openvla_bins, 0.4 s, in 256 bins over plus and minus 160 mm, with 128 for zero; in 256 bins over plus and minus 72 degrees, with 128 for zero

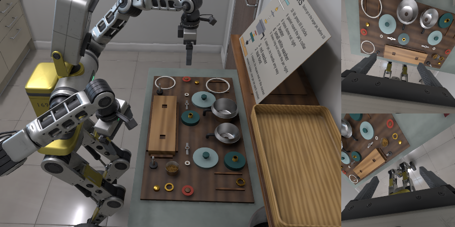R -152 68 959, 14 57 81, -39 78 -48, 110. L 71 -238 1220, -1 71 70, -3 70 -71, 110. Base. Camera 1880, 1 -71 -70

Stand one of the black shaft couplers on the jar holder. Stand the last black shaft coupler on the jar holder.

133 167 137 142 132 133 255 128 128 128 128 128 128 255 128 128 128
